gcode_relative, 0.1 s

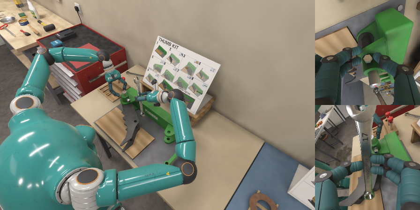R 469 -9 230, -15 86 -49, 92 -6 -38, 11, tips 0 -15 130, 12 13 131, -12 13 131. L 473 176 131, 0 -42 -91, 92 -36 16, 23, tips 0 20 146, 12 -19 147, -12 -20 146. Base. Camera 63 -511 900, 48 45 -75, 68 -73 0

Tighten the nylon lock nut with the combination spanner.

T1 G91 G1 X11.2 Y12.9 Z-3.0 A4.4 B4.5 C-4.2 S0.0
T2 G91 G1 X0.0 Y0.0 Z0.0 A0.0 B0.0 C0.0 S22.6
